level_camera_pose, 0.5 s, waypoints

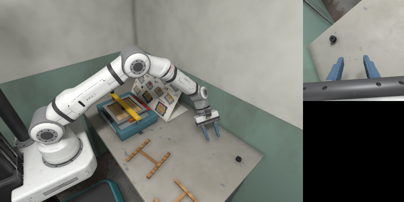R 297 650 554, 33 81 -49, -94 28 -17, 44. Base. Camera 735, -1 61 79, 100 1 0
R574662389533581451406528483044 B500500500

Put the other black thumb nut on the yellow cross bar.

R599669375543571444421500439044
